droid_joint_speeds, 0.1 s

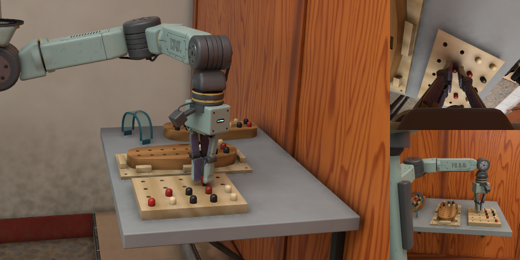R joints -4 102 90 83 78 92 73, 680 -358 48, 0 0 -100, 47 -88 0, 11. Torso joints 585. Camera 483 -1427 465, 15 95 -29, 99 -15 3

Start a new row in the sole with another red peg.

[-0.14, 0.17, -0.16, 0.06, -0.15, 0.15, 0.03, 1.00, -0.001]
